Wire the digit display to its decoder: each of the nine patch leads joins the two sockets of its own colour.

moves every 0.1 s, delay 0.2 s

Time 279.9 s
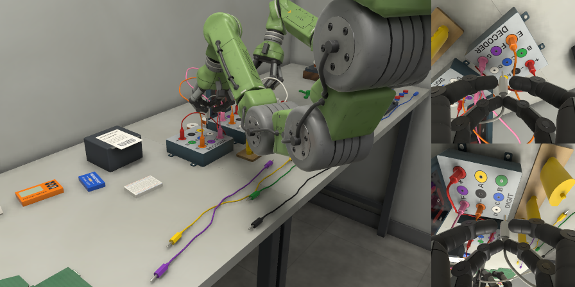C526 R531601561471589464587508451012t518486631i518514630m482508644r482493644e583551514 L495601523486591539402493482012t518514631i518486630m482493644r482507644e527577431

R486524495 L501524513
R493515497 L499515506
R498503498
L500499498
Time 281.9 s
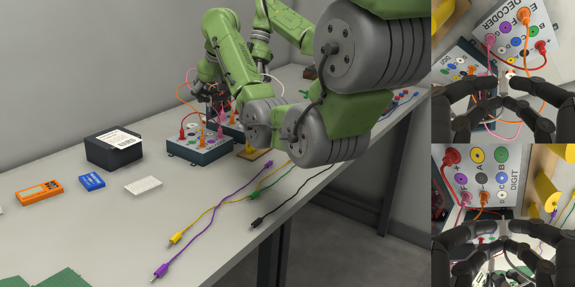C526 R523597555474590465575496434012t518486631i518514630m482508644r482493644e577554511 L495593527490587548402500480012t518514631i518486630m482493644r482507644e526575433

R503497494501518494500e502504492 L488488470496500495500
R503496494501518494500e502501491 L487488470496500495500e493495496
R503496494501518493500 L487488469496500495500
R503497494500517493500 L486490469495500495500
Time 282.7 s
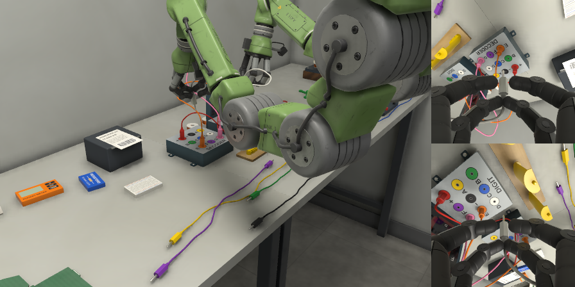C526 R525594552478595479528486405012t518486631i518514630m482508644r482493644e579556503 L483584503502592539403511480012t518514631i518486630m482493644r482507644e517571426

R502498494499517491500 L477501467496500496500
R502498495499517492500 L478502468497500496500
R501499495500515493500 L485502477497500497500
R501499496500512494500 L495501489497500498500
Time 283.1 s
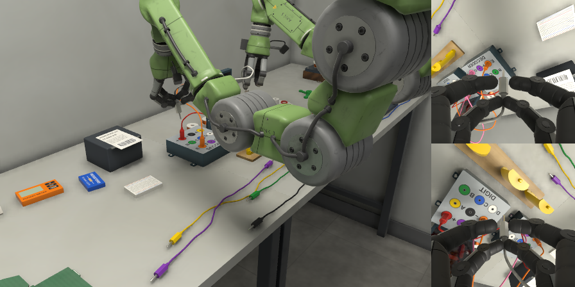C526 R526594550487598482497482402012t518486631i518514630m482508644r482493644e577555501 L472584487509594534404517479012t518514631i518486630m482493644r482507644e510567417

R501499497500508495500 L508500507498500498500
R501500498499504497500 L518500523
Re501486498 L527500534e510491517
R501501500500499501500 L531499538
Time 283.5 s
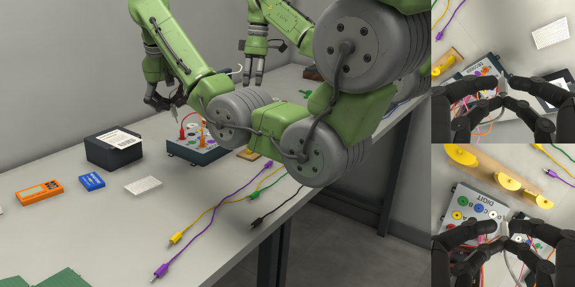C526 R526594549492598483483482403012t518486631i518514630m482508644r482493644e576554500 L473585487512594531404519478012t518514631i518486630m482493644r482507644e510565417

R501501500500495502500 L529501537
R501501501500491504500 L524502533501500501500
R499501502500488505500 L518505528502500502500
R499502502499485506500 L514507524502500502500
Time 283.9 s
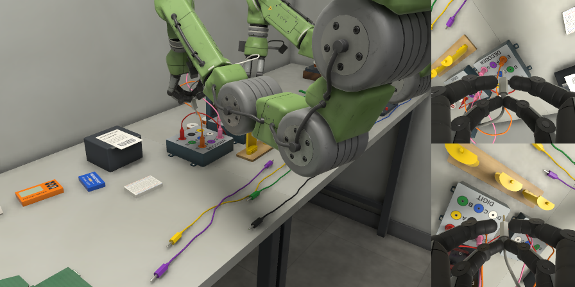C526 R527595550491598482488481403012t518486631i518514630m482508644r482493644e576555500 L485586504511595531404519478012t518514631i518486630m482493644r482507644e514563426

R499502502499483507500 L512507522502500502500
R499502503500482508500 L512507521502500502500
R499502503500482508500 L512508520503500502500
R499501503499483508500 L511508519503500502500
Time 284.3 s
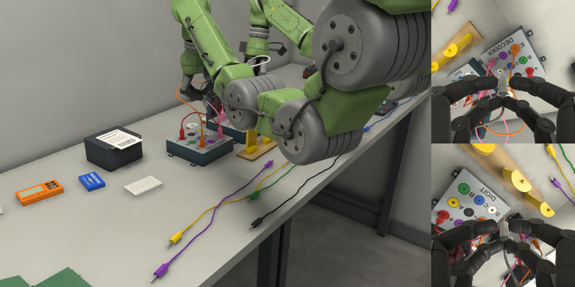C526 R526596552485596478516481403012t518486631i518514630m482508644r482493644e577555503 L492589516509594532404516479012t518514631i518486630m482493644r482507644e518564434

R498503503499483508500 L508508517503500503500
R498504502499482507500 L506510514503500503500
R498505502499482507500 L504511510504500504500
R498506502499482507500 L502512505505500505500
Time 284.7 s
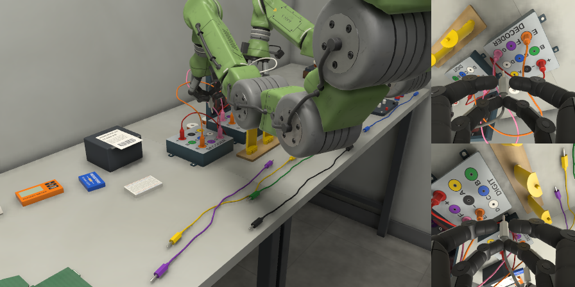C526 R525598553481594472544482412012t518486631i518514630m482508644r482493644e577554506 L496594524505593536403513479012t518514631i518486630m482493644r482507644e521566437

R498507502499482507500 L502513503505500505500
R498507501499483507500 L501513503505500506500
R498508501499483508500 L500514504505500506500
R498509501499484508500 L500514504504500506500
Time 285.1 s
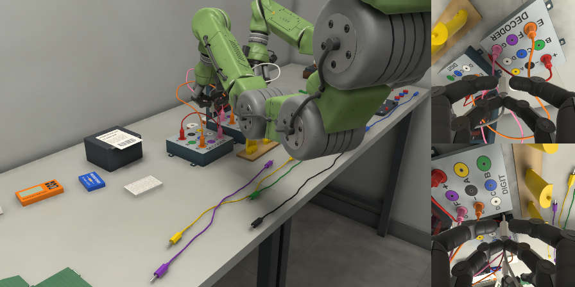C526 R524601555480592465565486425012t518486631i518514630m482508644r482493644e576552510 L496599527499591541402508480012t518514631i518486630m482493644r482507644e523571435

R499511501501486509500 L501514504502500506500
R500513502502488510500 L501517503499500506500
R501517502504490511500 L501519503497500506500
R502517502505492511500 L501518503496500506500
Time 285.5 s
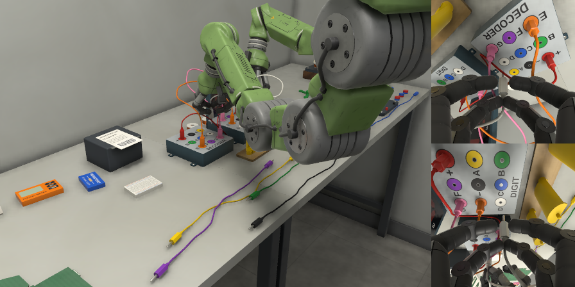C526 R523606556477589460582495442012t518486631i518514630m482508644r482493644e576552513 L496605530491589545402500480012t518514631i518486630m482493644r482507644e526576433

R502511500503496507500 L502511501
L501503499499500501500
R500499498
hold
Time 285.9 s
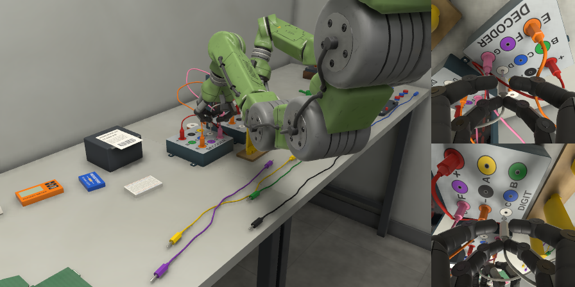C526 R523612557470587462587508451012t518486631i518514630m482508644r482493644e579558513 L497612531485590541402493481012t518514631i518486630m482493644r482507644e529577434

hold
L500499498
hold
hold
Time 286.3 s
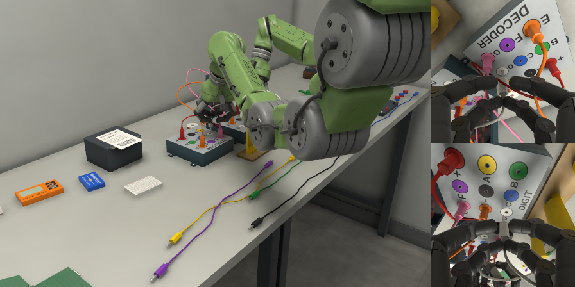C526 R523612557470587462586508450012t518486631i518514630m482508644r482493644e579558512 L496612531485590541402493481012t518514631i518486630m482493644r482507644e529576434

hold
hold
R500500498499500499500 L499500498502503500500
R500501498499500497500 L498501498505505500500
R500501499499499496500 L497502498506505499500
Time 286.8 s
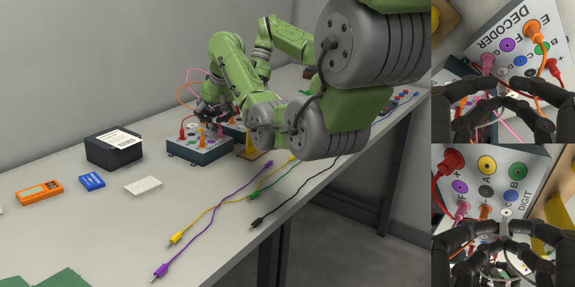C526 R523612557470587462586508450012t518486631i518514630m482508644r482493644e579558512 L496612531485590541402493481012t518514631i518486630m482493644r482507644e528577434

R500501499498499496500 L498503498505505499500
R500501499498500497500 L498502499505505499500
R500501498498500497500 L498502499505505499500
R500501497 L499502500503503500500
